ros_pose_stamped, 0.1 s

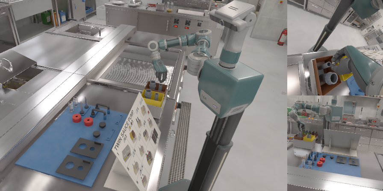R 71 -457 195, -1 0 -100, -11 99 0, 8, tips 15 36 124, 24 60 126, 6 59 124, -10 41 62, -21 40 55. Base. Camera 753 562 892, -40 -72 -57, -90 43 8
pose: {position: {x: 0.0712, y: -0.4567, z: 0.1947}, orientation: {x: 0.056, y: -0.998, z: 0.000, w: 0.003}}
gripper: {position: 0.0079}
thumb: {thumb_x: 0.0150, thumb_y: 0.0363, thumb_z: 0.1241}
index: {index_x: 0.0236, index_y: 0.0596, index_z: 0.1256}
middle: {middle_x: 0.0064, middle_y: 0.0588, middle_z: 0.1242}
ring: {ring_x: -0.0096, ring_y: 0.0407, ring_z: 0.0616}
little: {little_x: -0.0212, little_y: 0.0401, little_z: 0.0555}
base: {forward: 0.0000, left: 0.0000, turn_left: 0.000}

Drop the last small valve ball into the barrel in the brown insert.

pose: {position: {x: 0.0674, y: -0.4591, z: 0.1902}, orientation: {x: 0.053, y: -0.999, z: 0.000, w: 0.005}}
gripper: {position: 0.0000}
thumb: {thumb_x: 0.0150, thumb_y: 0.0383, thumb_z: 0.1231}
index: {index_x: 0.0236, index_y: 0.0556, index_z: 0.1236}
middle: {middle_x: 0.0064, middle_y: 0.0582, middle_z: 0.1240}
ring: {ring_x: -0.0096, ring_y: 0.0417, ring_z: 0.0606}
little: {little_x: -0.0209, little_y: 0.0401, little_z: 0.0553}
base: {forward: 0.0001, left: 0.0001, turn_left: 0.000}
